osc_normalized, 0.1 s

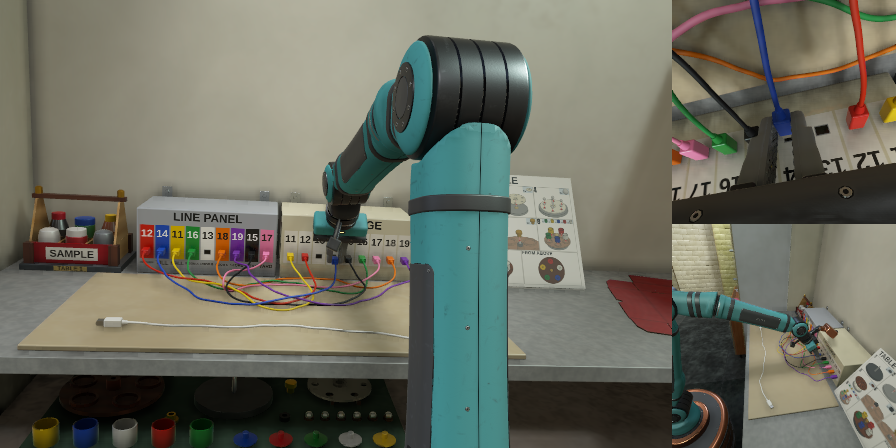R 844 -82 66, 57 -10 -82, 18 98 0, 14. Camera -344 260 381, 94 -27 -19, -26 -96 6

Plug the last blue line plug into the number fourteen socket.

[0.000, 0.000, 0.000, 0.000, 0.000, 0.000, 1.00]
